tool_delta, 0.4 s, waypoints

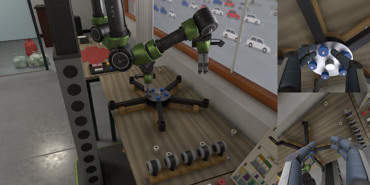R 275 379 859, 11 99 4, -20 6 -98, 36, tips 0 -27 146, 12 26 147, -12 26 147. L 44 644 1094, 2 100 -3, 16 2 99, 36, tips 0 27 145, 12 -26 146, -12 -26 146. Base. Camera 740, -2 50 86, 100 3 0

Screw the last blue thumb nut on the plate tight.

R500500500500500500499t500500500i500500500m500500500 L500499492498500453501t500500500i500500500m500500500 B500500500
